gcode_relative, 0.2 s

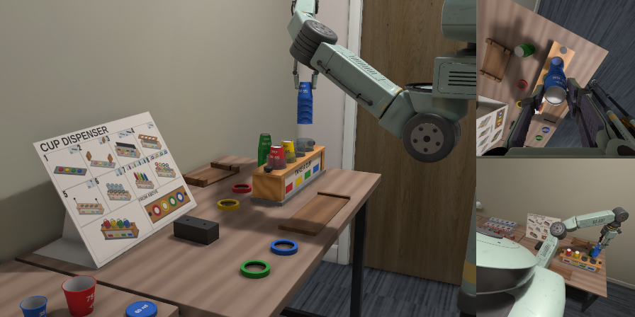R 645 -361 307, -4 10 -99, -92 -38 0, 40. Base. Camera 125 1189 507, 42 -87 -26, -90 -44 -1

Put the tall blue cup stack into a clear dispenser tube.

G91 G1 X-1.1 Y-8.7 Z-24.4 A-0.2 B0.0 C0.7 S38.7
